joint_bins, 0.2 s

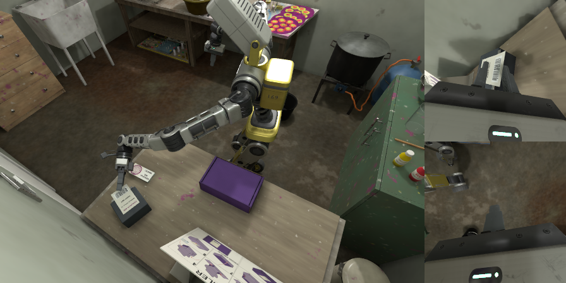R joints 127 76 -121 135 -83 76 -34, 334 -252 180, 14 14 -98, 99 0 14, 0. L joints 79 47 -107 52 -142 98 49, 473 616 109, -25 90 -36, 41 -24 -88, 29. Torso joints 436. Base. Camera -73 864 969, 22 -56 -80, -95 -31 -5

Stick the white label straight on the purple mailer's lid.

128 128 128 128 128 128 129 1 128 128 128 128 128 128 128 8 128 128 128 128
